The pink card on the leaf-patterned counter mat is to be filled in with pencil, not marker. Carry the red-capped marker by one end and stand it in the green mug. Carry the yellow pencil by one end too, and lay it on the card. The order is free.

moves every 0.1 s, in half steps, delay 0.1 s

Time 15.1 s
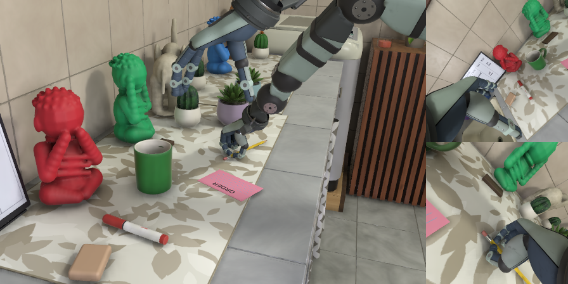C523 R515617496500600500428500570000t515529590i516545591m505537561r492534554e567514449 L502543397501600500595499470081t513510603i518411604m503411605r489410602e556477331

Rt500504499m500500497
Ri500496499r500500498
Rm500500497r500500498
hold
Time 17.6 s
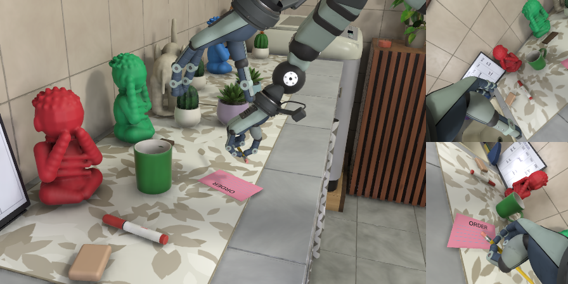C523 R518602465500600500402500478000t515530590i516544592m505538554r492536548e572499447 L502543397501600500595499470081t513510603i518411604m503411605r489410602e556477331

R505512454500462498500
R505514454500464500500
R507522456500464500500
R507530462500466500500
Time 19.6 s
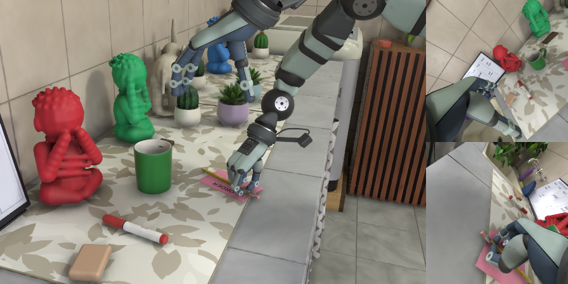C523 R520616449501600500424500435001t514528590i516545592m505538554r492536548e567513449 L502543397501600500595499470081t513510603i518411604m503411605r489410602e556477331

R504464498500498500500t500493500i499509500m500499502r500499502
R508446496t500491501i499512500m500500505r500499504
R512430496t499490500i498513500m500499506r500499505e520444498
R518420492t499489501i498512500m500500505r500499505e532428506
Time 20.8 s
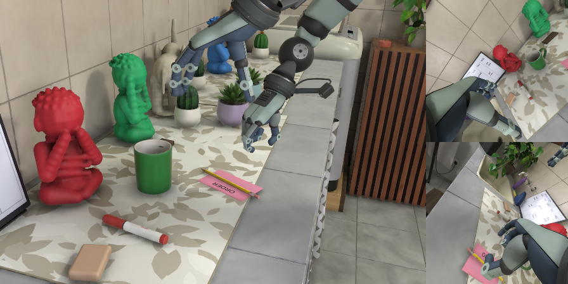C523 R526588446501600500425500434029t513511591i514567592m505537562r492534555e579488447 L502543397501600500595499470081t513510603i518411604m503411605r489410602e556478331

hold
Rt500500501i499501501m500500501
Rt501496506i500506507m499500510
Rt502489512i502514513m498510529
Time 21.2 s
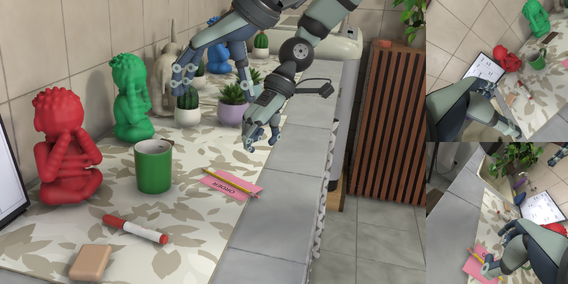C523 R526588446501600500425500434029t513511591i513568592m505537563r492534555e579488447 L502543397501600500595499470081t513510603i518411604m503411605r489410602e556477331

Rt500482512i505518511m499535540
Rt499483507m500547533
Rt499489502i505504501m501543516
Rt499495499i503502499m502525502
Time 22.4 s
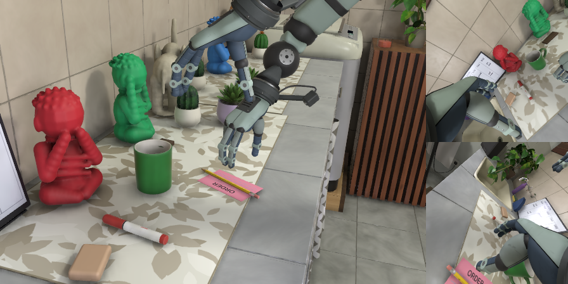C523 R514589436493600501430496429060t513502605i520574605m505576605r492534555e577490446 L502543397501600500595499470081t513510603i518411604m503411605r489410602e556477331

R429494439504486520500t500507500i500494500m500493500e480532498
R429494439504484520500t500505500i500495500m500495500e476540494
R429498441504484518500t500504500m500496500e474548494
R429504439504484518500t500504500e474558494
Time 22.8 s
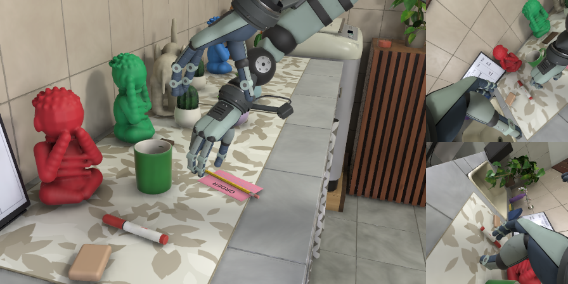C523 R498587423480598503439490421043t513511605i520565605m505567605r492534555e573496445 L502543397501600500595499470081t513510603i518411604m503411605r489410602e556477331

R433516443504484518500t500501500m500499500
R437530445504484518500t500506500i500496500m500497500r500500499
R449544453504486516500t499500500i501500500m501500500r500500501e472594492
R466558466502490514500t500505500i500498500m500498500r500500499
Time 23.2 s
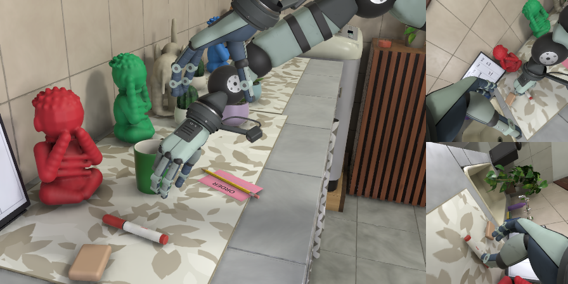C523 R483592410468595503451486414036t513515605i520563605m505564605r492534555e567511442 L502543397501600500595499470081t513510603i518411604m503411605r489410602e556478331

R482560482502494510500t500499500i500502500m500501500r500500501
R494552492
R500532498
hold
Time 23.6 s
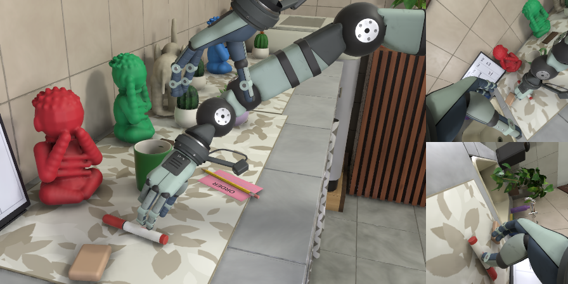C523 R478604407463593503455485412036t513515605i520564605m505564605r492534556e564527441 L502543397501600500595499470081t513510603i518411604m503411605r489410602e556477331

R504500500
hold
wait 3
R504502500
R502508500
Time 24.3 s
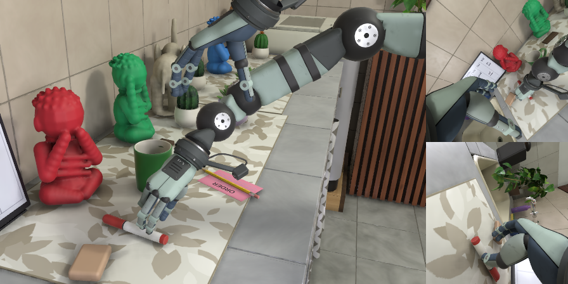C523 R478605407463593503455484412037t513514605i520564605m505564605r492534556e564529441 L502543397501600500595499470081t513510603i518411604m503411605r489410602e556477331

R502510500500502500500
R502508500
R504508498500502500500
R504508498
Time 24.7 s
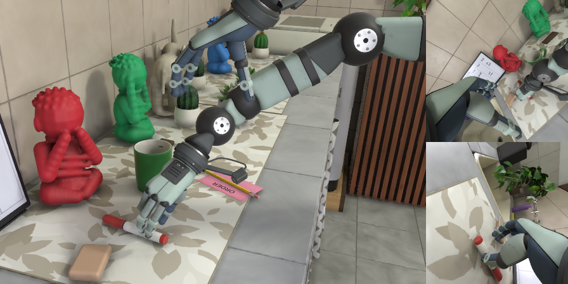C523 R478608406463593503454484413037t513514605i520564605m505564605r492534556e564531440 L502543397501600500595499470081t513510603i518411604m503411605r489410602e556477331

R504508500
R504508500
R504510502
R504510500
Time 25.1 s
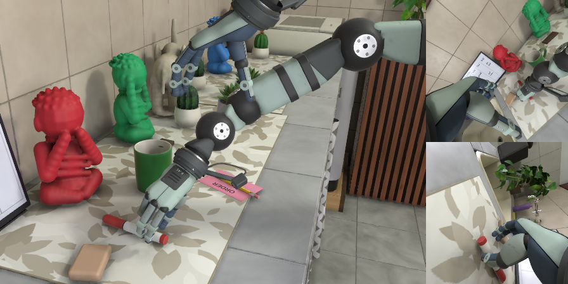C523 R478610406463593503453485413037t513514605i520564605m505564605r492534556e564534440 L502543397501600500595499470081t513510603i518411604m503411605r489410602e556477331

R504508500
R504508500
R506510502
R504498502
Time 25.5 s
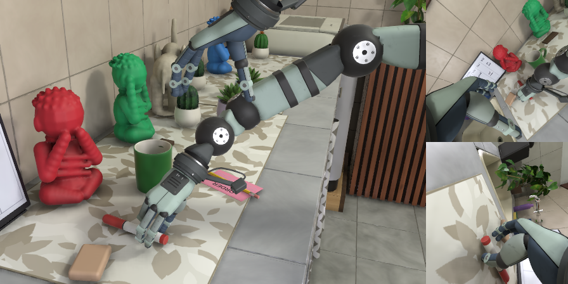C523 R477612406463593503453484413037t513514605i520564605m505564605r492534556e564536440 L502543397501600500595499470081t513510603i518411604m503411605r489410602e556477331

hold
R502496500
hold
hold
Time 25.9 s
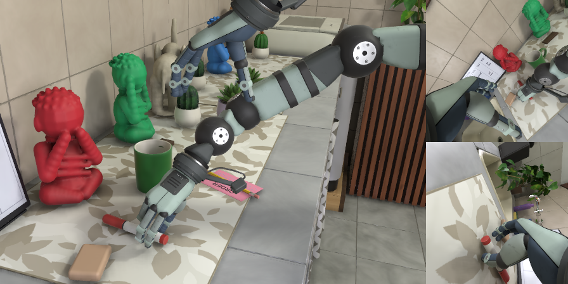C523 R477612406463593503453485413037t513515605i520564605m505564605r492534556e564536440 L502543397501600500595499470081t513510603i518411604m503411605r489410602e556477331

hold
Rt500503500i500498500m500498500
R504500502t500506500i500495500m500495500
hold
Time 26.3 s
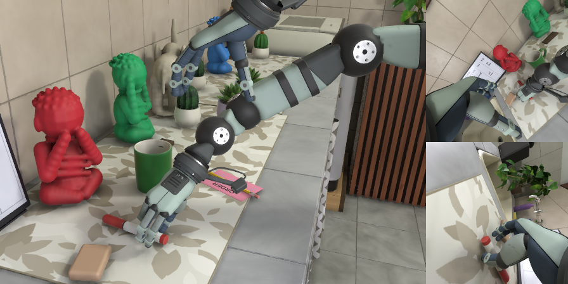C523 R478612406463593503453485413037t513515605i520564605m505564605r492534556e564536440 L502543397501600500595499470081t513510603i518411604m503411605r489410602e556477331

Rt500505500i500495500m500495500
Rt500505500i500495500m500495500
Rt500505500i500495500m500495500
Rt500505500i500495500m500495500
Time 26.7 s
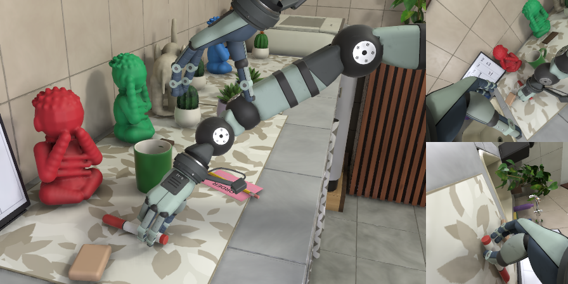C523 R477612406463593503453485413024t513521605i520558605m505558605r492534556e564536440 L502543397501600500595499470081t513510603i518411604m503411605r489410602e556477331

Rt500504500i500495500m500495500
Rt500505500i500495500m500495500
Rt500505500i500495500m500495500
Rt500500499i500501500m500495500
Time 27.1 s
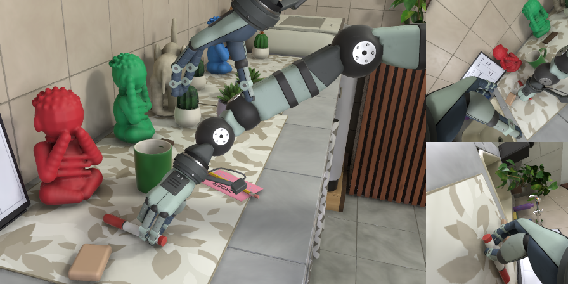C523 R477612406463593503453485413014t513525605i520553606m505552605r492534556e564536440 L502543397501600500595499470081t513510603i518411604m503411605r489410602e556477331

Rt500506498i500497499m500498499r500500499
Rt501512496i499495498m500496497r500500498
Rt502517495i499492498m499495497
Rm499494497r500500497
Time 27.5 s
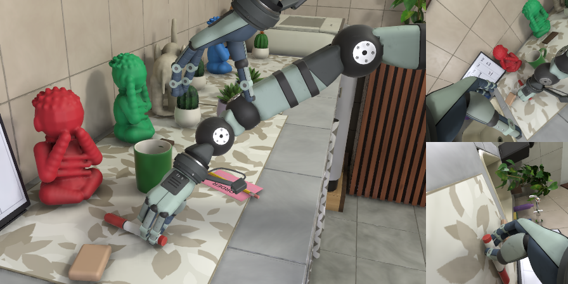C523 R477612406463593503453485413013t512526604i520552605m506551605r492534555e564536440 L502543397501600500595499470081t513510603i518411604m503411605r489410602e556477331

R504498500
Ri498492497r500500498
Rt501514495r500500498
hold
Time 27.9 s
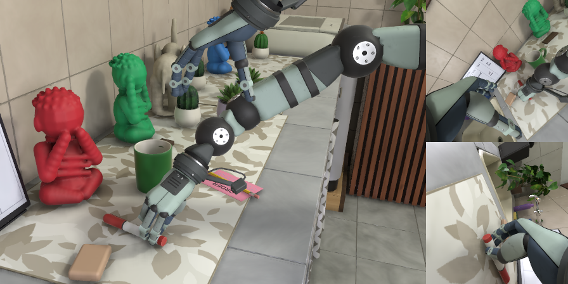C523 R477612406463593503453485413011t513527604i520552606m505550605r492534552e564536440 L502543397501600500595499470081t513510603i518411604m503411605r489410602e556477331

Rr500500498
hold
Rr500500498
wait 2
Rr500501499
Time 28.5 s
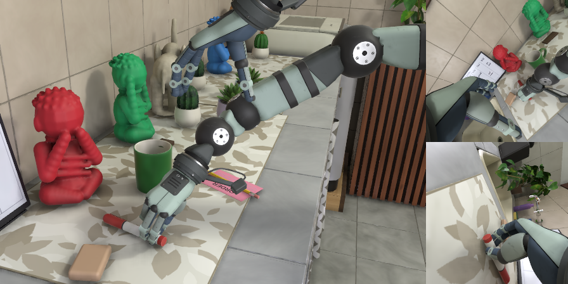C523 R477612406463593503453485413011t512527604i519552605m505550605r492534549e564536440 L502543397501600500595499470081t513510603i518411604m503411605r489410602e556477331

R506498502
hold
hold
R504478502496502500500r500501499
R504456504494506498500
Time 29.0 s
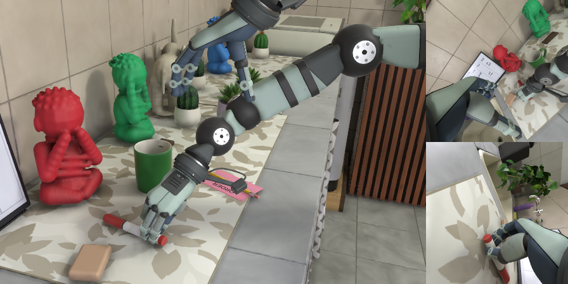C523 R478612406463593503453485413011t512527604i519552605m505550605r492535548e564536440 L502543397501600500595499470081t513510603i518411604m503411605r489410602e556477331

R502440508488512494500
R502438510480518490500
R500438514474524490500
R500442516472524490500
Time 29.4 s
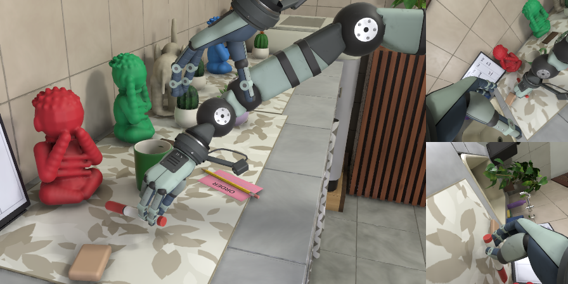C523 R478601407467594498445479419011t512527604i519552605m505550605r492536547e564526443 L502543397501600500595499470081t513510603i518411604m503411605r489410602e556477331

R500444518472524488500
R500448520474524488500
R498450522474524488500
R498452522474524488500
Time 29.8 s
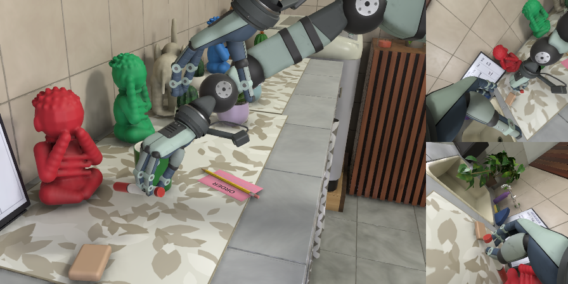C523 R477591410473595485431470434011t512528604i519552605m505550605r492536547e566518449 L502543397501600500595499470081t513510603i518411604m503411605r489410602e556477331

R500454522474524488500
R498454524474524490500
R498458526472526490500
R500458528472526488500
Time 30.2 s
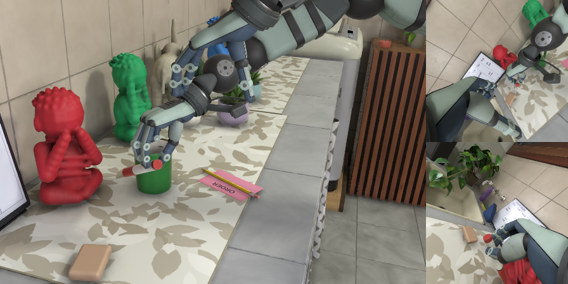C523 R476580415477593470417465457011t512528604i519552605m505550605r492536547e568513455 L502543397501600500595499470081t513510603i518411604m503411605r489410602e556477331

R500460528474524488500
R498460530474524490500
R498464532474524488500
R496464534474524488500
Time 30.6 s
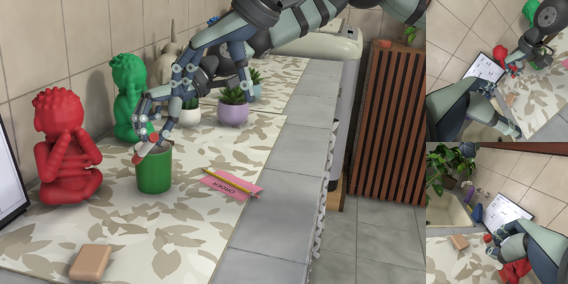C523 R475571420478587455408466480011t512528604i519552605m505550605r492536547e571509461 L502543397501600500595499470081t513510603i518411604m503411605r489410602e556477331

R497464536474524490500
R499466538474524490500
R499470542474524488500
R497472544472524488500
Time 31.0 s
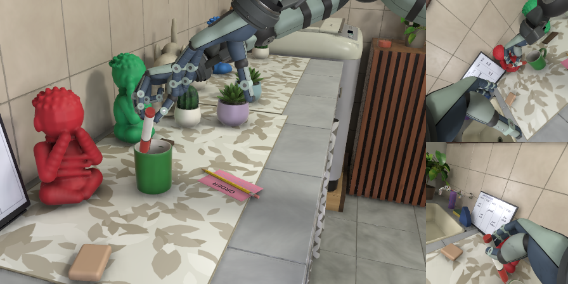C523 R474563428476578443404473504011t512528604i519552605m505550605r492536547e574506467 L502543397501600500595499470081t513510603i518411604m503411605r489410602e556477331

R495476550472524488500
R495482554474524490500
R495492554476522490500
R495502552480520490500
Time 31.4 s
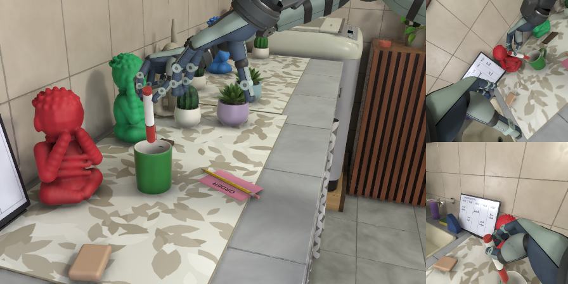C523 R472558438471568433405485526011t512528604i519552605m505550605r492536547e577507473 L502543397501600500595499470081t513510603i518411604m503411605r489410602e556477331

R497512546486514494500
R496516534490508498500
R500512518496504498500
R502502506
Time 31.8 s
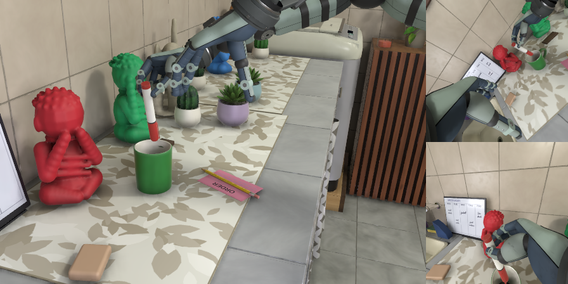C523 R470560448467561428407493537011t512528604i519552605m505550605r492536547e578511477 L502543397501600500595499470081t513510603i518411604m503411605r489410602e556477331

hold
hold
hold
hold
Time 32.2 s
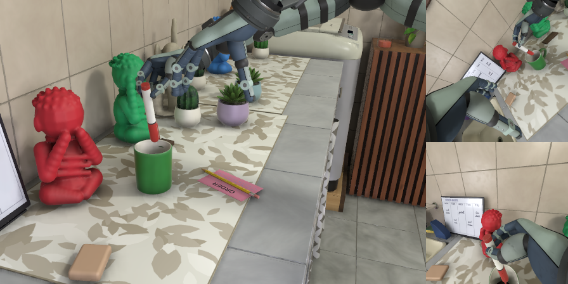C523 R470560449466561428408494538011t512528604i519552605m505550605r492536547e578512477 L502543397501600500595499470081t513510603i518411604m503411605r489410602e556477331

R502500498
R502500496
Rt502513496
hold
hold
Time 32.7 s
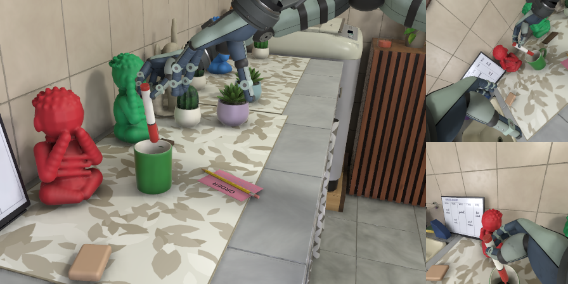C523 R470560448467561428408494538011t512527604i519552605m505550605r492536547e577512477 L502543397501600500595499470081t513510603i518411604m503411605r489410602e556477331

R494506492
R488518486
R494542490
R502560502
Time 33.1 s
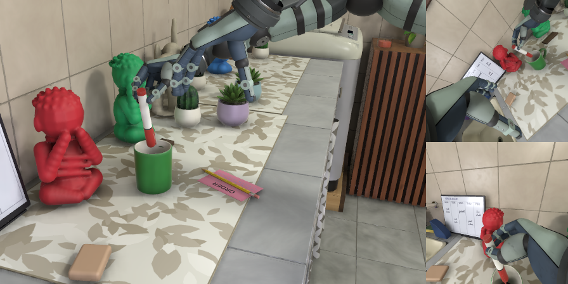C523 R468563447467561428408494538011t512527604i519552605m505550605r492536547e576514475 L502543397501600500595499470081t513510603i518411604m503411605r489410602e556477331

R506568508
R506566508
R506558506
R506550504
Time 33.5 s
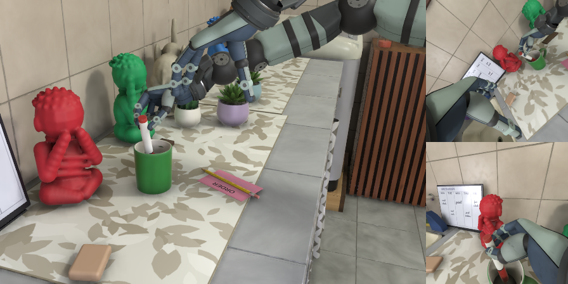C523 R468578448466561428408494538011t512527604i519552605m505550605r492536547e574523475 L502543397501600500595499470081t513510603i518411604m503411605r489410602e556477331

R506536502
R504524500
R504510500
hold
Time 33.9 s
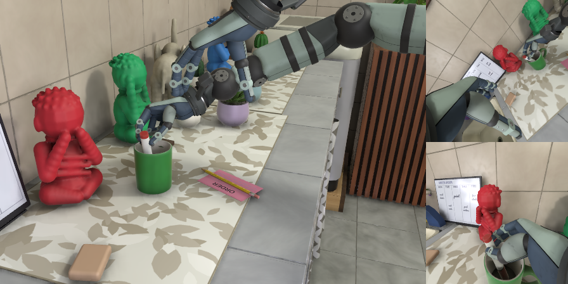C523 R468585449466561428408494538011t513527604i519552605m505550605r492536547e573530475 L502543397501600500595499470081t513510603i518411604m503411605r489410602e556477331

hold
hold
Rt500510497i499494498m500495498
Rt500503499i500498499m500498499
Rt500499500i500501500m500501500
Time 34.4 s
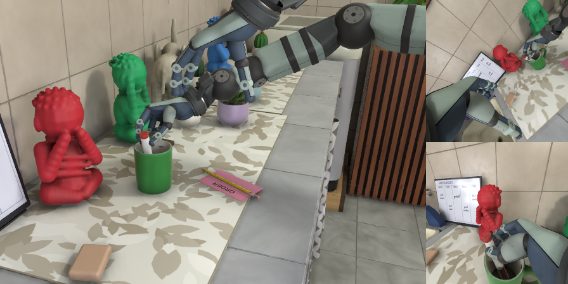C523 R468585449466561428408494538011t513527604i519552605m505550605r492536547e573530475 L502543397501600500595499470081t513510603i518411604m503411605r489410602e556477331

R504502500500502498500
R504500500i500501500m500501500
Rt500499500i500501500m500502500
Rt500497500i500503500m500503500
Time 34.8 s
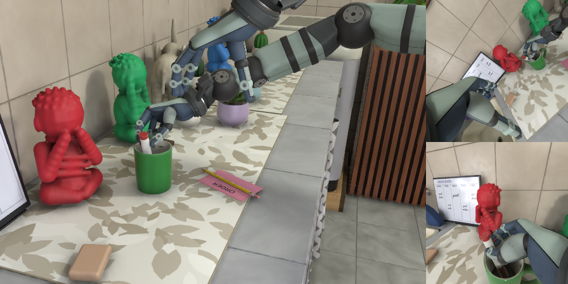C523 R468586449466561428408495539014t513526604i520553605m505551605r492536547e573530475 L502543397501600500595499470081t513510603i518411604m503411605r489410602e556477331

R504494502t500493500i500506500m500507500r500499502
R510484510t500491500i500509500m500510500r500499504
R516470520500498502500t500489500i500511500m500512500r500499504
R522452530t500488500i500511500m500512500r500499505
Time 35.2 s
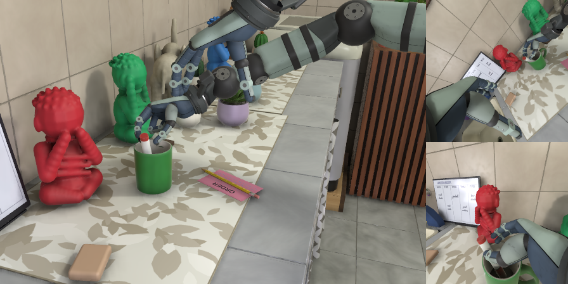C523 R469584451466561428408494539029t513519604i520560605m505560605r492535550e574529476 L502543397501600500595499470081t513510603i518411604m503411605r489410602e556477331

R529438536t500488500i500512500m500512500r500499504
R535424536t500488500i500512500m500512500r500499504
R536418531t500488500i500512500m500512500
R534422524t500488500i500511500m500512500
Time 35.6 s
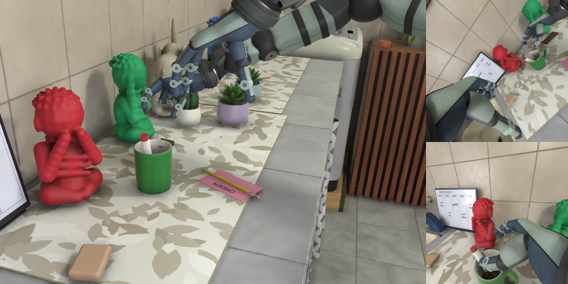C523 R475570458466561428408493538057t512505605i520575606m505574605r492534555e579518483 L502543397501600500595499470081t513510603i518411604m503411605r489410602e556477331

R528440514t500488499i500508500m500511500e530464520
R516464506t500490498i500509498m500510500
Rt500494499i500506499
R502498498
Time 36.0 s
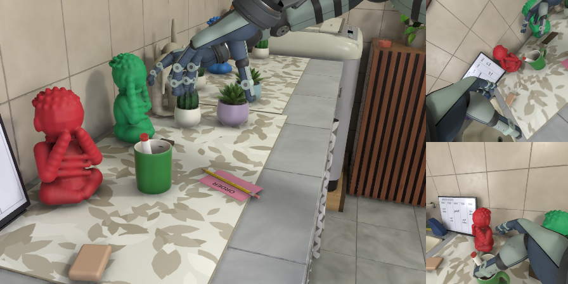C523 R480559461466561428408493538081t512492604i520587605m505588605r492533555e586508487 L502543397501600500595499470081t513510603i518411604m503411605r489410602e556477331

hold
hold
hold
hold
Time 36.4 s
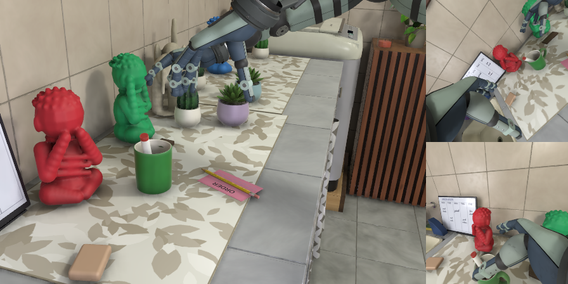C523 R480559461466561428408494538081t512490603i520589604m505590605r492533555e586508487 L502543397501600500595499470081t513510603i518411604m503411605r489410602e556477331

hold
hold
hold
hold
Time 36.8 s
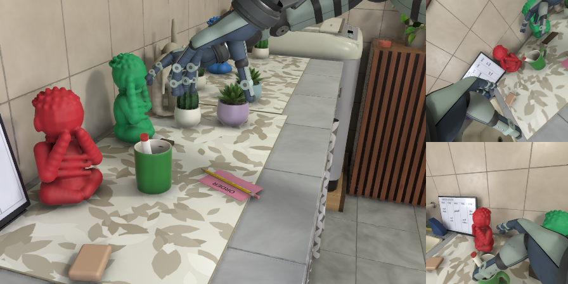C523 R480559461466561428408494538081t512490603i520589604m505590605r492533555e586508487 L502543397501600500595499470081t513510603i518411604m503411605r489410602e556477331

hold
hold
hold
hold
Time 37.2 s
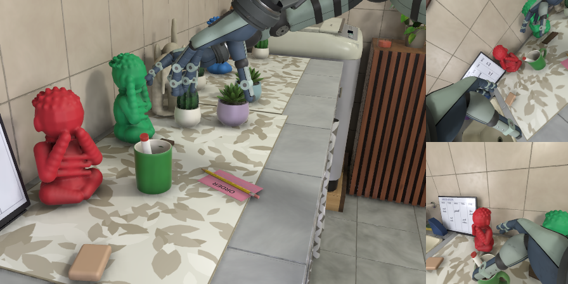C523 R480559461466561428408494538081t512490603i520589604m505590605r492533555e586508487 L502543397501600500595499470081t513510603i518411604m503411605r489410602e556477331

done
